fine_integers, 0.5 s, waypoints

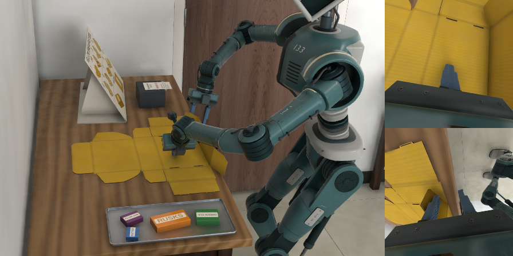R 410 -202 30, 20 26 -94, -96 -16 -25, 45. L 502 23 18, 11 -61 -79, -99 -16 -1, 0. Base. Camera 577 1699 976, -7 -89 -46, -100 6 4
41017,-20165,2982,-21712,17802,156,4478,50233,2334,1819,19997,-17063,7001,0,0,0,0

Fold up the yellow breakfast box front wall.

42297,-12645,3196,-22613,19000,2038,4492,49973,2475,160,20114,-17176,6659,29,-6,-3,-1
